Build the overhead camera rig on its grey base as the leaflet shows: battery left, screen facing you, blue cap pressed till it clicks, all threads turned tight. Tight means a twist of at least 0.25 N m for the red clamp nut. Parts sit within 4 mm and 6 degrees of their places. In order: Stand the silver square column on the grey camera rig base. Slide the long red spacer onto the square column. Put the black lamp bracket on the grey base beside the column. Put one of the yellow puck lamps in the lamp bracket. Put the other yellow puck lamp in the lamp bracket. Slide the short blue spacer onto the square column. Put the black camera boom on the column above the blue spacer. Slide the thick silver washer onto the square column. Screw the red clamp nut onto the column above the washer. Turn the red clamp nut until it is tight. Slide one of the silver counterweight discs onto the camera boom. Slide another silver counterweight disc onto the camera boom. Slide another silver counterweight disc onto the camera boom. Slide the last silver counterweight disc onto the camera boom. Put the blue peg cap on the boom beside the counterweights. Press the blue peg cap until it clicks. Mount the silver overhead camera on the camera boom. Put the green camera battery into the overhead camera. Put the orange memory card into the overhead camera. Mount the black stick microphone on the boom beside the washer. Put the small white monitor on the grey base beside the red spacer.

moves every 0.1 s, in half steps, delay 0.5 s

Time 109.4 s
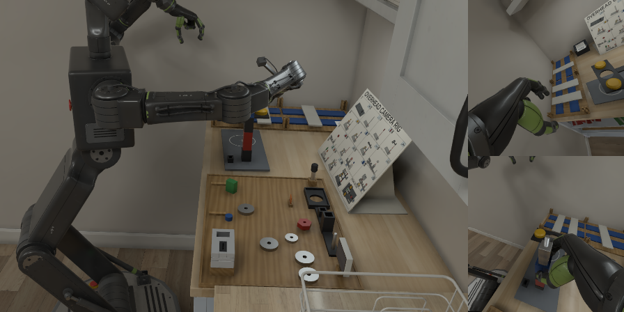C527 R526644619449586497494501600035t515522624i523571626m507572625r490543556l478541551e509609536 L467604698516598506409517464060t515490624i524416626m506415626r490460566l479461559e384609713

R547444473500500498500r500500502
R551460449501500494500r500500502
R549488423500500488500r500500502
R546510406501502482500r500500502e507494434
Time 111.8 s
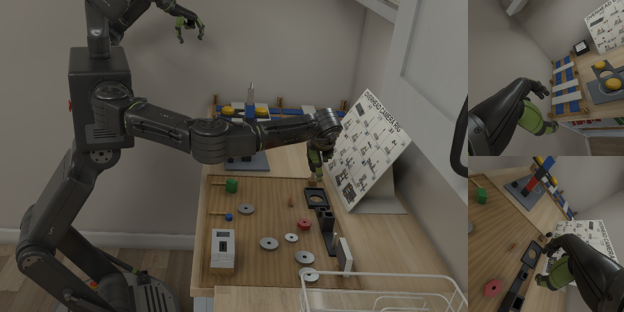C527 R574659534522598501497500600046t515516624i524577626m507577625r490540566l478539559e496614486 L467604698516598506409518464060t515490624i524416626m506415626r490460566l479461559e384609713

Re501498504
R498498500
hold
hold
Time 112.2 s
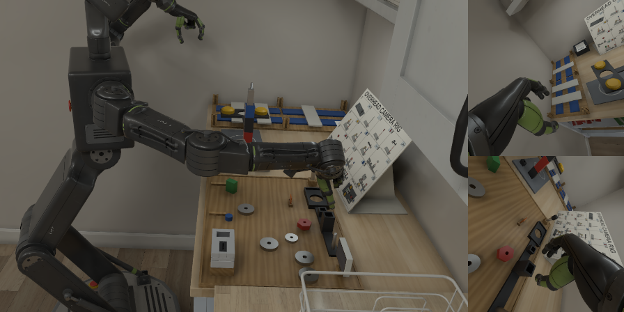C527 R581671517533594502497499600046t515516624i524577626m507577625r490540566l478539559e495621485 L467604697516598506409518464060t515490624i524416626m506415626r490460566l479461559e384609713

hold
hold
R498498502
hold
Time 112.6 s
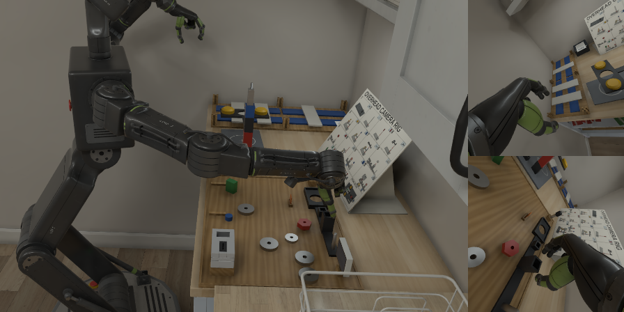C527 R581674517534594501498499600046t515516624i524577626m507577625r490540566l478539559e495621485 L467604698516598506409518464060t515490624i524416626m506415626r490460566l479461559e384609713

R498498502
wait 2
R496510499
R494524499498500498500
R496530499
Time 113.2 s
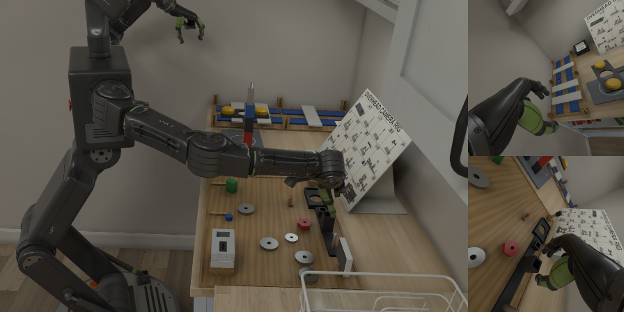C527 R581674517533594501498499600046t515516624i524577626m507577625r490540566l478539559e495621485 L467604698516598506409517464060t515490624i524416626m506415626r490460566l479461559e384609713

R496530499
R498526500
R498520500
R498510500
hold
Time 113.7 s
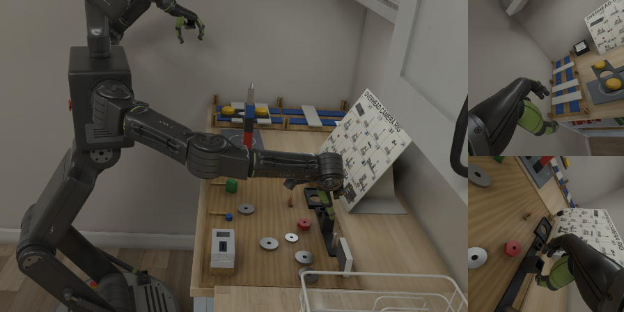C527 R581677517534594501497500600046t515516624i524577626m507577625r490540566l478539559e495622485 L467604698516598506409518464060t515490624i524416626m506415626r490460566l479461559e384609713

hold
Rt500506500i500493500m500494500
Rt500512500i500487500m500488500
Rt500512500i500486500m500488500
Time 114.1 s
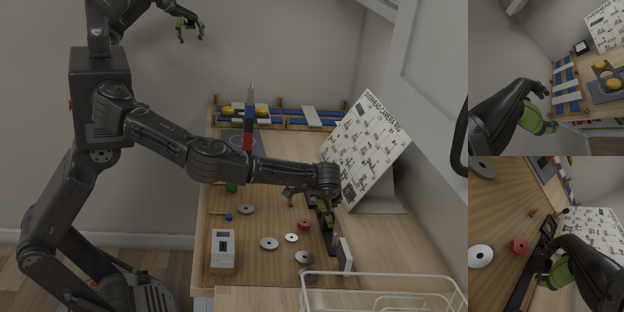C527 R581683517534594501498500600046t515516624i524577626m507577625r490540566l478539559e495625486 L467604698516598506409518464060t515490624i524416626m506415626r490460566l479461559e384609713

Rt500511500i500492499
Rt500500499i500496499m500499500
R498498500t501512496i499492497m499494497r500500499l501500499
Rt502524492i498486496m499489495r500500497l501500497
Rt503532489i497483495m499486494
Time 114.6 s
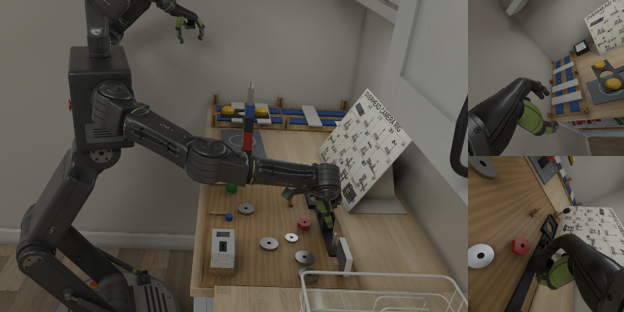C527 R581684517534594501498500600034t515522624i524571626m507571626r490540566l478539559e495626486 L467604698516598506409518464060t515490624i524416626m506415626r490460566l479461559e384609713

R498494500r500500497l500500497
R498480500i498483494m499486494r500500497
R498464500r500500497l501501498
R498446500r500500497l501501498
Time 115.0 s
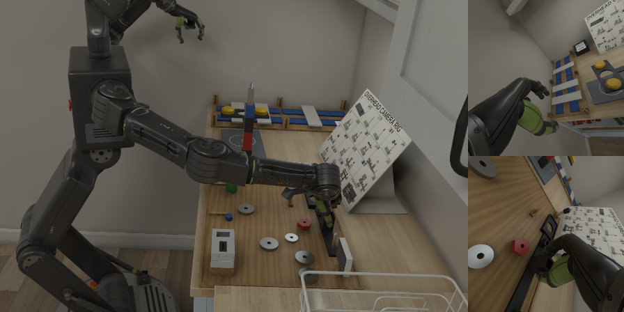C527 R581684517534594501498500600027t515524624i524566626m507566626r490540566l479539559e495626486 L467604698516598506409518464060t515490624i524416626m506415626r490460566l479461559e384609713

R496436501
R496440501t506530489m500484493r500501497l500500498
R496454499
R498474500
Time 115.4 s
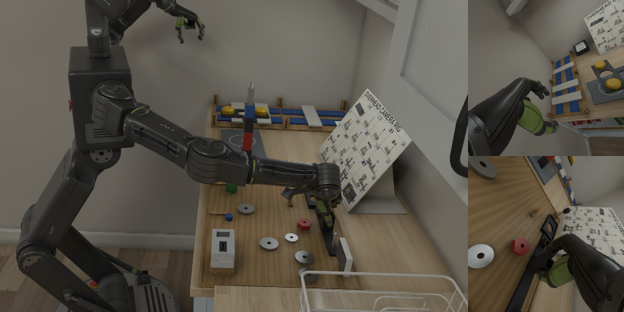C527 R581683517534594501498500600025t515526624i524565626m506566625r490540562l479540555e495625486 L467604697516598506409517464060t515490624i524416626m506415626r490460566l479461559e384609713

Rt506530489i496483494r499501499l500501499
hold
hold
R492472509t507530489r500501499
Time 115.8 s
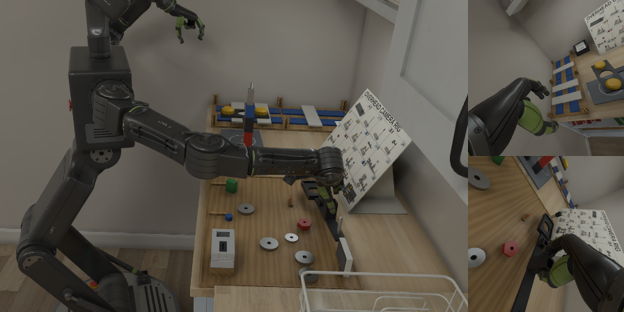C527 R581672517534594500498501600025t513526624i525565626m506567626r490540559l479541553e494621484 L467604697516598506409518464060t515490624i524416626m506415626r490460566l479461559e384609713

R485448520e496476489
R476430537e490470484
R468424549e489472482
R464422561504500501500e490474488
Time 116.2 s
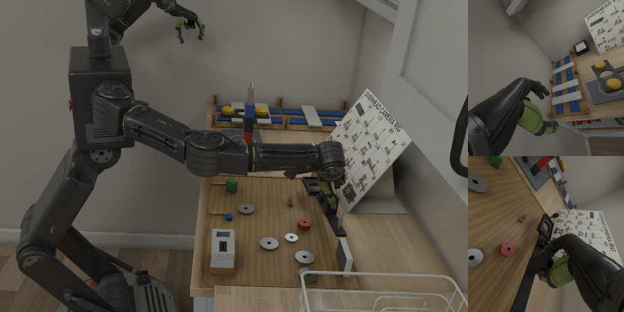C527 R581669517534594500498501600025t513526624i524565626m507566626r490542557l478541552e494620484 L467604697516598506409518464060t515490624i524416626m506415626r490460566l479461559e384609713

R463424563e491472492
R461426565504500501500
R461428567
R458430570504500499500
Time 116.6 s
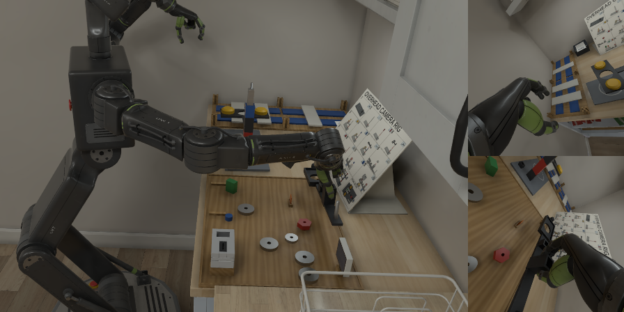C527 R579661521534594500498501600025t515526624i523566626m507566626r490542556l478542551e493616481 L467604697516598506409518464060t515490624i524416626m506415626r490460566l479461559e384608713

R458434570
R458434570
R458436572504500501500e513470520
R458440574e513468522
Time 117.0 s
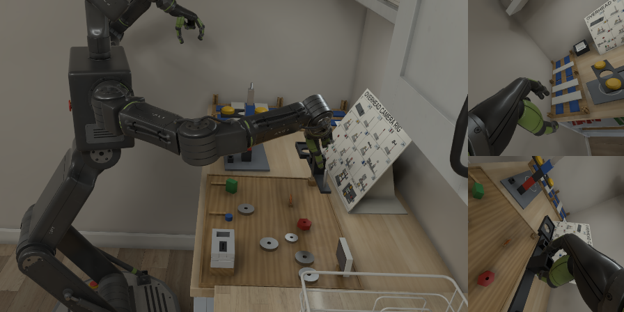C527 R571645535534594501498499600025t515526624i523566626m507566626r490542556l478542551e491610479 L467605698516598506409517464060t515490624i524416626m506415626r490460566l479461559e384609713

R455442576e514468527
R453444576504500499500e514468529
R455446576
R455450578504500501500
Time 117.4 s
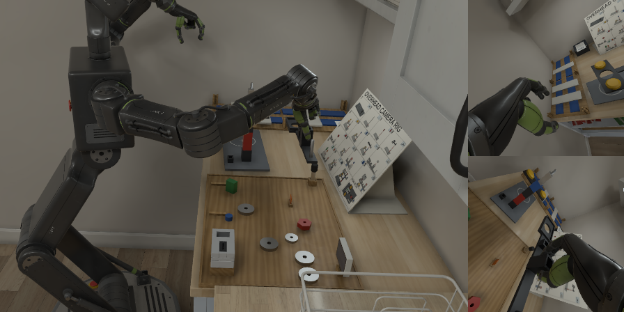C527 R562631550535594503498498600025t515526624i523566626m507566626r490542556l478542551e492605481 L467604698516598506409517464060t515490624i524416626m506415626r490460566l479461559e384609713

R453452579504500501500
R453456579504500499500
R452458581504500499500e512464549
R450462581e510460552
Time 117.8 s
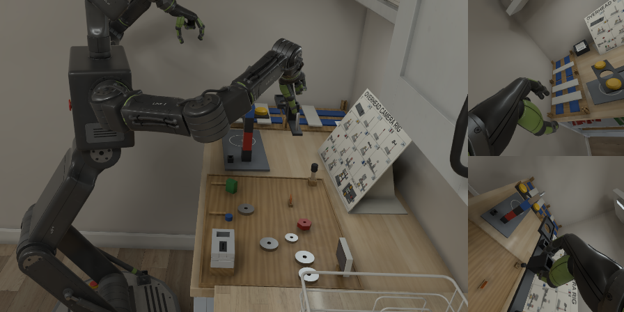C527 R553619567535594504498497600025t515526624i523566626m507566626r490542556l478542551e494598486 L467605698516598506409517464060t515490624i524416626m506415626r490460566l479461559e384609713

R450466583e509464556
R450472585504500499500e510468560
R450480583e508472562
R453492577504500501500e505476558
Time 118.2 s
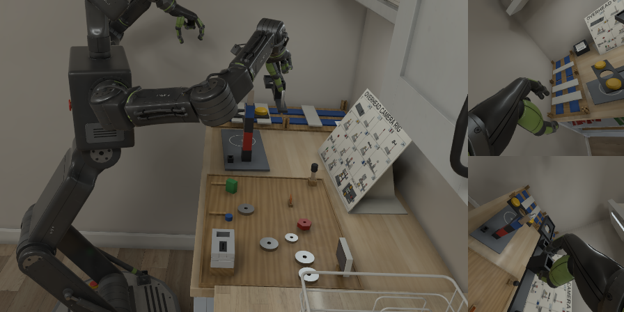C527 R544609585535594505498495600025t515526624i523566626m507566626r490542556l478542551e498591495 L467604698516598506409517464060t515490624i524416626m506415626r490460566l479461559e384609713

R459506566
R473518544
R487526520
R495518503
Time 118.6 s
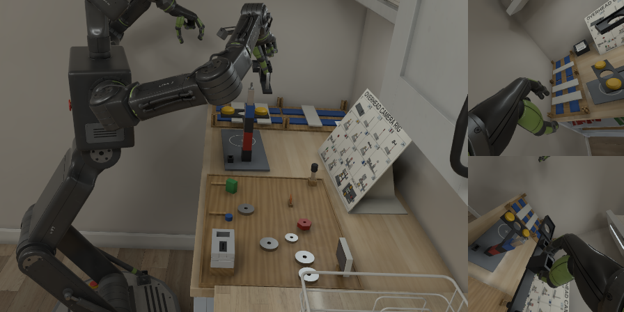C527 R532602606535593506498494600025t515526624i523566626m507566626r490542556l478542551e500582511 L467604698516598506409518464060t515490624i524416626m506415626r490460566l479461559e384608713

hold
hold
hold
hold
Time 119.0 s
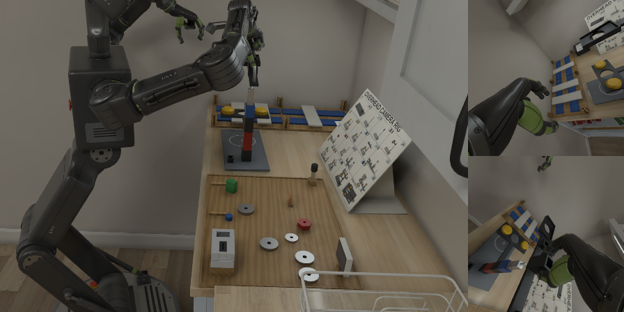C527 R524605619535594506498494600025t515526624i523566626m507566626r490542556l478542551e501580519 L467605698516598506409517464060t515490624i524416626m506415626r490460566l479461559e384608713

R496496497
R499498496502498500500
R501502496502494500500
R503506494500492502500
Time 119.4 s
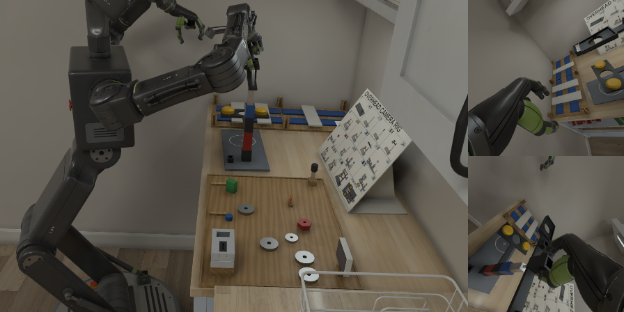C527 R524607619535594507498493600025t515526624i523566626m507566626r490542556l478542551e502581519 L467604698516598506408518464060t515490624i524416626m506415626r490460566l479461559e384608713

R503506496500492502500
R500506498
R496508497502498500500t504530489r500501499
R497508495
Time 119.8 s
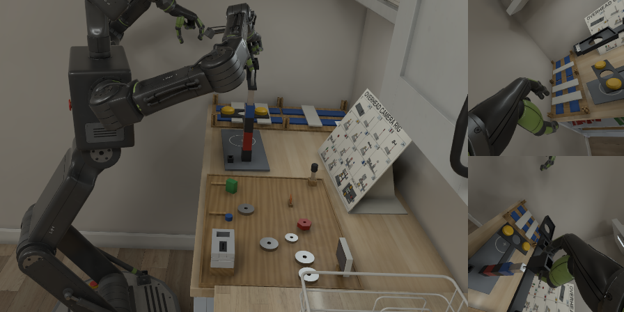C527 R524607620535594507498493600025t515526624i523566626m507566626r490542556l478542551e502581518 L467604698516598506409518464060t515490624i524416626m506415626r490460566l479461559e384609713

R497508495
R499506496
R499506496
R498508498
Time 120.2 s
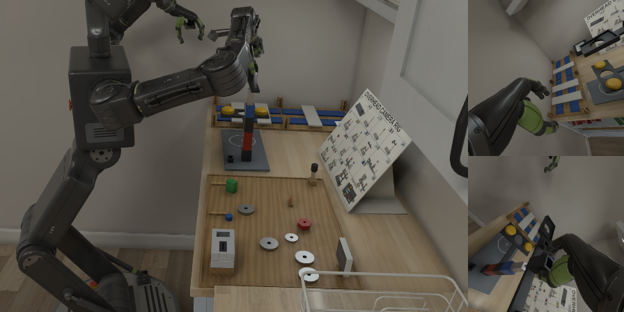C527 R525610620533594508493494600025t515526624i523566626m507566626r490542556l478542551e503583519 L467605698516598506409517464060t515490624i524416626m506415626r490460566l479461559e384609713

R498508498
R498508498i498483494m498483492
R497506495
R497506495
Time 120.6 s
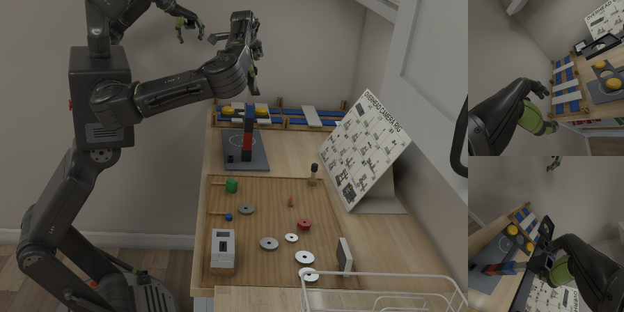C527 R525612619533594508492494600025t514526624i523565626m507566626r490543556l478542551e503585518 L467604698516598506409518464060t515490624i524416626m506415626r490460566l479461559e384609713

R499508496
R498508498
R498504498
R496500497
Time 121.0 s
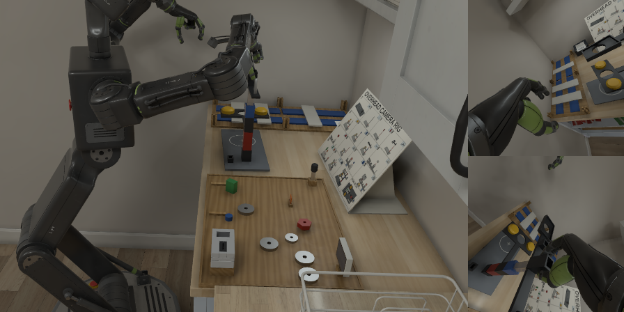C527 R525615620533594508492494600025t514526624i523566626m507566626r490543556l478542551e504586517 L467605698516598506409517464060t515490624i524416626m506415626r490460566l479461559e384609713

Re498494502
hold
hold
hold
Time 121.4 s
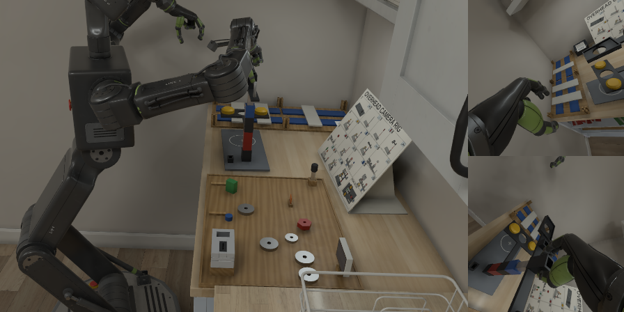C527 R525617619533594508492494600025t514526624i523566626m506566626r490543556l478542551e504587517 L467604698516598506409518464060t515490624i524416626m506415626r490460566l479461559e384609713

hold
hold
R499496494
hold
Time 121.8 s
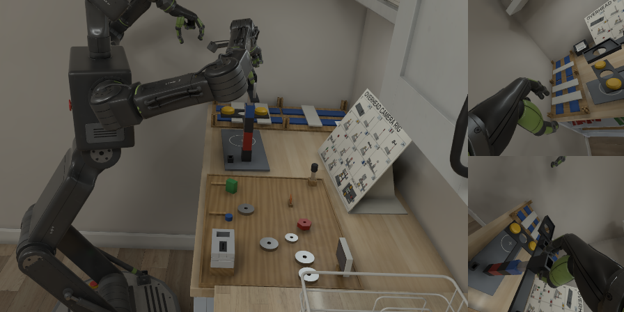C527 R525618619533594508492494600025t514526624i523566626m506566626r490543556l478542551e504586517 L467605698516598506409517464060t515490624i524416626m506415626r490460566l479461559e384609713

hold
hold
R499508496
R499520496
R499532496
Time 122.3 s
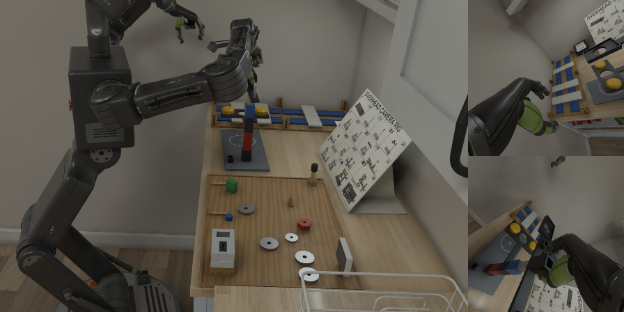C527 R525618619533594508492494600025t514526624i523566626m506566626r490543556l478542551e504586517 L467605698516598506409517464060t515490624i524416626m506415626r490460566l479461559e384609713

R499538496
R499534496
R499524496
R497514495
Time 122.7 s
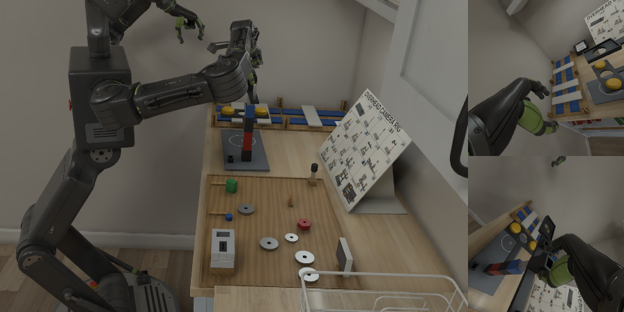C527 R525619619533594508492494600025t515526624i523566626m506566626r490543556l478542551e504587517 L467604698516598506409518464060t515490624i524416626m506415626r490460566l479461559e384609713

R497508495
hold
R498498498
hold
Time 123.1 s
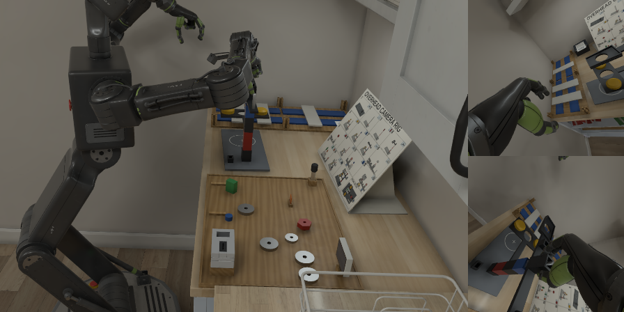C527 R525627619533594508492494600025t515526624i523566626m506566626r490543556l478542551e505591516 L467605698516598506409517464060t515490624i524416626m506415626r490460566l479461559e384609713

hold
R499498496500500500500t504522493i499487496m499487494
Rt501508498i500495499m500495498
Rt500499500i500501500m500501500
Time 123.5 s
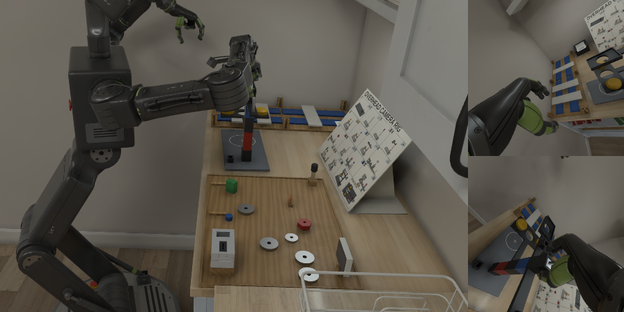C527 R525629619533594508492494600025t515526624i523566626m506566626r490543556l478542551e505592515 L467604698516598506409517464060t515490624i524416626m506415626r490460566l479461559e384609713

Rt500497500i499503500m500503500
Rt500495500i499504500m500504500
Rt500493500i499508499m500507499r500498504l500499502
Rt500496500i500506499l500498505
Ri500503499m500502499r500498507l500499504
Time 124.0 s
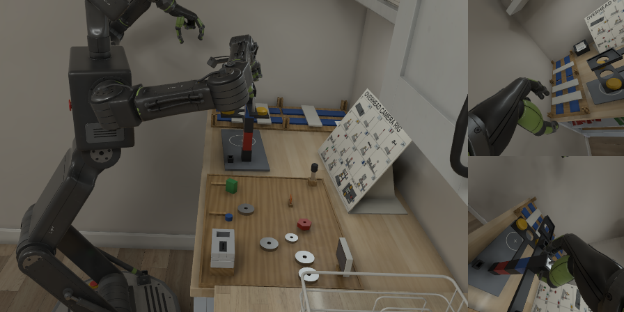C527 R525630619533594508492494600026t515526624i524567626m506567626r490543556l478542551e505592516 L467605698516598506409518464060t515490624i524416626m506415626r490460566l479461559e384609713

R498494500
R498470498i500499500m500499500r500500504l500500502e495482503
R499448492r500500502
R506446464500504500500r500500502l500500502
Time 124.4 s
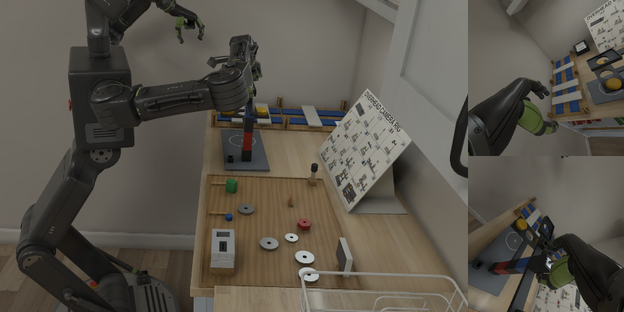C527 R525629619533594508492494600039t515520624i523574626m506574625r490542558l478541553e505592515 L467604698516598506409518464060t515490624i524416626m506415626r490460566l479461559e384609713

R515458434500510502500r500500502
R519478420500514502500l501500501
R518498424499516504500i500496500l501500501e483502445
R512510449497512504500i499489499
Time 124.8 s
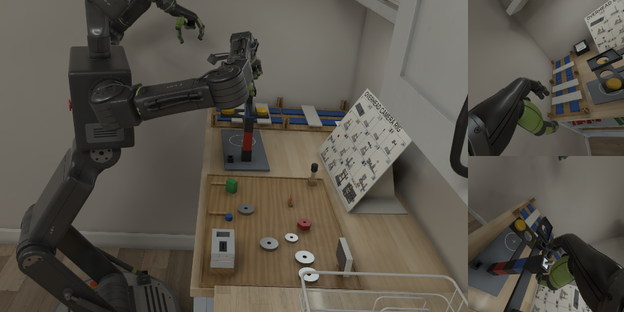C527 R525624619533594508492494600041t515519624i523574625m506574625r490540564l478540557e504589516 L467604698516598506409517464060t515490624i524416626m506415626r490460566l479461559e384609713

Ri497476499l500499501
R509506481i496470500
Ri495466498
R507506481i495462497
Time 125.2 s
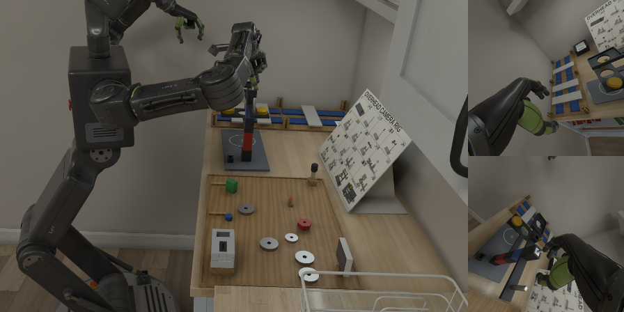C527 R528618606532595506501493600050t515519624i526594625m506574625r490540566l479540558e501589505 L466605698516598506409518463060t515490624i524416626m506415626r490460566l479461559e384608713

Ri496479501
Rt500496501i495484502m500495498
Rt500487502i496494503m499483487
Rt501477501i490501501m499472468
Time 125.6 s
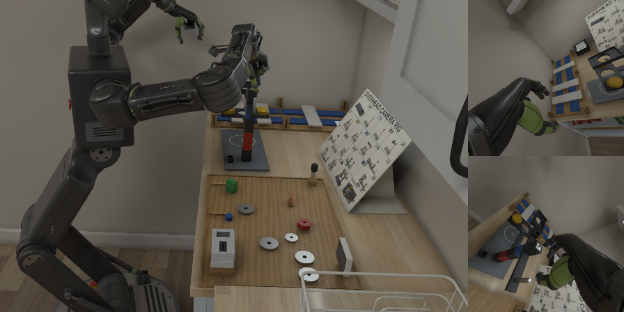C527 R528618605531595506502493600052t515519624i528598625m506574625r490540566l478539559e501589503 L467605699516598506409517463060t515490624i524416626m506415626r490460566l479461559e385608714

Rt500475498i490502500m500476460
Rt500483497i493505498m501489467
Ri496504499m501498486
Rm500499494
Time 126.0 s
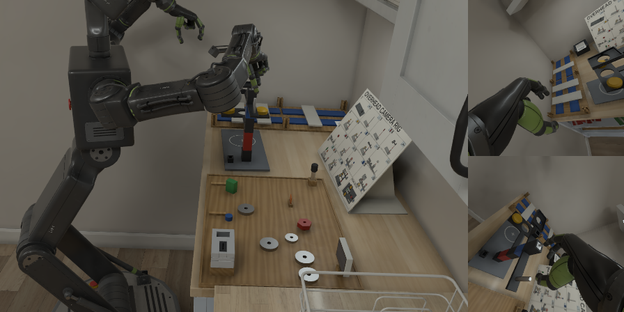C527 R528619604531595506503493600055t514516625i527601624m506571623r490540566l478539559e500589502 L467605698516598506409518464060t515490624i524416626m506415626r490460566l479461559e385608714

Rm500500497
hold
hold
R507506469500508502500t500511501i500483500m500500499
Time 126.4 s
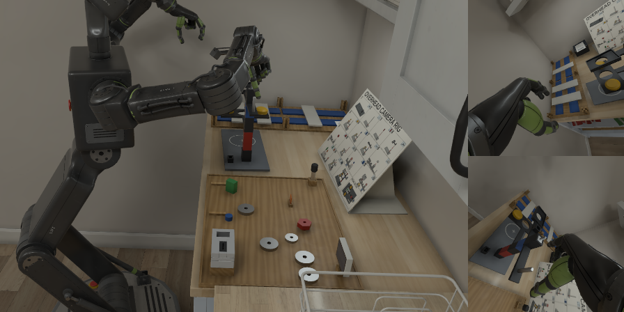C527 R530620601531595504504494600069t515490624i517605624m506543579r490540566l478539559e500589502 L468604697516598506408517464060t515490624i524416626m506415626r490460566l479461559e385608713

R516514442499518504500i500482497
R519520420501526506500t500512500i500484492
R523526410501530506500t500510495i501487484
R523532408501532506500t500511489i500496492e469518438
